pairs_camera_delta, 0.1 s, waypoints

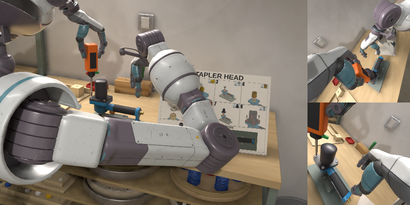R -70 -59 1312, -9 91 41, -14 -42 90, 75, tips 21 10 154, 34 105 155, 9 106 155. L -244 -192 1240, -7 94 33, -80 14 -58, 35, tips 21 -29 153, 33 -84 154, 9 -86 154. Base. Camera 594, 6 -93 -37

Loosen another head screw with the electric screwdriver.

R: position x=+1 y=+0 z=+1 rotation rx=+0.1 ry=+0.0 rz=+0.0 grip=-1 thumb thumb_x=+0 thumb_y=+1 thumb_z=+0 index index_x=+0 index_y=+0 index_z=+0 middle middle_x=+0 middle_y=+1 middle_z=+0 | L: position x=+0 y=-1 z=+1 rotation rx=-0.1 ry=-0.1 rz=+0.2 grip=-15 thumb thumb_x=+5 thumb_y=-44 thumb_z=-17 index index_x=-2 index_y=+22 index_z=-7 middle middle_x=-1 middle_y=+20 middle_z=-8 | base forward=+0 left=+0 turn_left=+0.0
